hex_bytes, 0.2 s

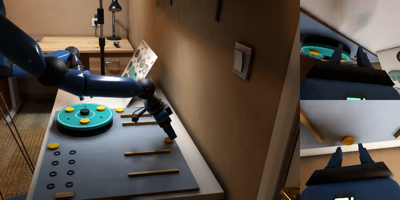R 100 555 989, 47 87 16, -31 -1 95, 51. L -287 539 1288, 38 82 -42, 74 0 68, 45. Base. Camera 1388, 2 39 92, 100 -4 0

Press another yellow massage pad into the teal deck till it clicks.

80B7EC8337ED8067E8766800800800800800800856800800800
